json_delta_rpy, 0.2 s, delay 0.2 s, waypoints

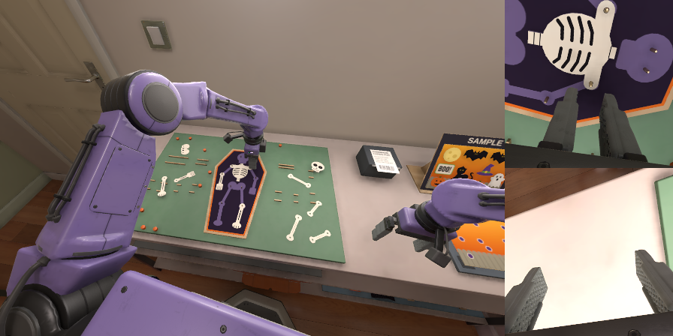R 399 -304 898, 0 0 -100, 0 100 0, 94. L 592 156 854, 0 0 -100, 99 14 0, 26. Base. Head 16 50. Camera 124 22 1409, 61 18 -77, 28 -96 0

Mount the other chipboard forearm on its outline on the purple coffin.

{"right": {"position": {"x": 0.2, "y": 0.5, "z": 0.3}}, "left": {"position": {"x": -0.3, "y": 0.2, "z": 10.8}, "rotation": {"roll": 0.2, "pitch": 0.9, "yaw": 0.0}}}
